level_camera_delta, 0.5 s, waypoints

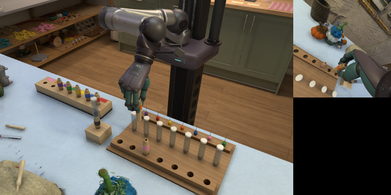R -22 463 598, 0 100 0, -51 0 -86, 14, tips 16 31 124, 24 62 125, 6 59 125, -9 41 57, -22 41 51. Base. Camera 666, 1 58 81, 100 -1 0

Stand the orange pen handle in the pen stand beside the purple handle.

R390500600501500500486t502517495i498491497m500493497r499503498l500500500 B500500500
